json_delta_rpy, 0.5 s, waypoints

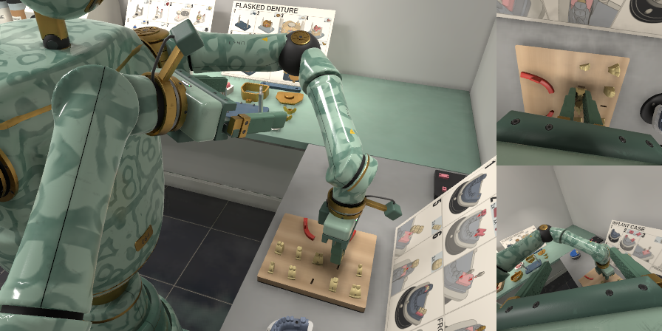R 370 -2 1287, 43 85 -29, 88 -47 -7, 110. L 520 131 909, 2 -1 -100, -12 -99 0, 15. Base. Camera 548 -469 1533, -29 76 -58, 94 35 0

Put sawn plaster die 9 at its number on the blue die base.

{"right": {"position": {"x": -0.3, "y": 0.1, "z": 0.0}}, "left": {"position": {"x": -5.9, "y": 88.3, "z": 51.8}, "rotation": {"roll": -0.1, "pitch": -20.6, "yaw": -1.8}, "grip": 0.00}}
